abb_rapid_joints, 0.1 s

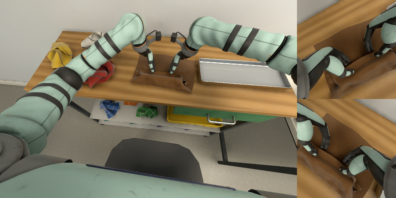R joints 84 43 -74 88 114 -82 94, 505 -38 880, -57 33 -75, 80 1 -60, 16, tips 13 26 103, 18 54 105, 4 55 105. L joints 62 31 -38 88 105 -117 106, 506 48 880, -56 -35 -75, -80 -1 60, 21, tips 12 -23 105, 18 -56 106, 3 -57 105. Torso joints 213. Base. Head 8 55. Camera 147 10 1313, 43 8 -90, 14 -99 -2
T_ROB_R: MoveAbsJ [84.2,43.4,-74.2,87.6,114.4,-81.8,94.4], vmax, fine, tool0;
T_ROB_R: g_MoveTo 15.7;
T_ROB_R: Set_thumb [13.0,26.4,103.2];
T_ROB_R: Set_index [17.6,54.0,104.7];
T_ROB_R: Set_middle [3.7,55.3,104.7];
T_ROB_L: MoveAbsJ [62.2,30.7,-37.9,88.1,104.6,-116.6,105.7], vmax, fine, tool0;
T_ROB_L: g_MoveTo 21.3;
T_ROB_L: Set_thumb [12.5,-22.6,104.5];
T_ROB_L: Set_index [17.9,-56.3,105.5];
T_ROB_L: Set_middle [3.3,-56.6,105.4];
Set_torso [213.1];
Set_base [0.0,0.0,0.0];
Set_head [7.9,55.0];

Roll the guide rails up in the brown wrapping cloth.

T_ROB_R: MoveAbsJ [83.8,43.6,-74.3,88.2,113.8,-81.3,94.7], vmax, fine, tool0;
T_ROB_R: g_MoveTo 20.9;
T_ROB_R: Set_thumb [12.6,22.3,104.0];
T_ROB_R: Set_index [17.6,56.0,105.3];
T_ROB_R: Set_middle [3.7,56.3,105.3];
T_ROB_L: MoveAbsJ [61.7,30.7,-38.2,88.8,104.3,-116.3,105.9], vmax, fine, tool0;
T_ROB_L: g_MoveTo 21.5;
T_ROB_L: Set_thumb [12.3,-21.8,104.8];
T_ROB_L: Set_index [17.9,-55.8,105.6];
T_ROB_L: Set_middle [3.3,-55.6,105.4];
Set_base [0.0,0.1,0.0];
Set_head [8.1,55.0];
